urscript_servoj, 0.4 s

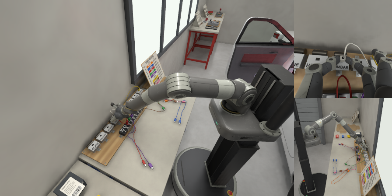R joints -20 68 -33 86 3 -5 124, 824 -136 93, 59 -37 -72, -39 -91 15, 13, tips 0 -20 176, 30 94 176, 0 16 178, -30 95 177. Torso joints 892. Base. Camera 528 639 951, 4 -76 -65, -100 -4 -1
servoj([-0.3469, 1.1937, -0.5835, 1.5026, 0.0577, -0.0792, 2.1713])
rq_move(233)
set_thumb([0.000, -0.020, 0.176])
set_index([0.030, 0.094, 0.176])
set_middle([0.000, 0.016, 0.178])
set_ring([-0.030, 0.095, 0.177])
set_torso([0.892])
set_base([0.000, 0.000, 0.0000])

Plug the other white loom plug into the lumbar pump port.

servoj([-0.3474, 1.2169, -0.5855, 1.4891, 0.0706, -0.0863, 2.1753])
rq_move(254)
set_thumb([0.000, -0.014, 0.173])
set_index([0.030, 0.095, 0.177])
set_middle([0.000, 0.007, 0.174])
set_ring([-0.030, 0.094, 0.177])
set_base([0.000, 0.000, 0.0001])
